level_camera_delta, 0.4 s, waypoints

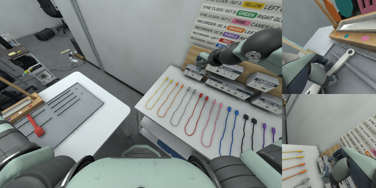R 299 333 406, 2 99 17, 8 -17 98, 7, tips 15 25 90, 15 53 92, 6 36 62, -8 34 56. L -796 594 67, -7 100 4, 70 2 71, 26, tips 12 -21 104, 20 -59 105, 5 -59 106, -8 -34 56. Base. Head 0 55. Camera 619, 0 82 57, 100 0 0

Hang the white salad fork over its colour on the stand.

R500500500500501499501t500500500i500501500m500501499r500500500 L500500500500500500490t500494500i500507500m500507500r500500499 B500500500
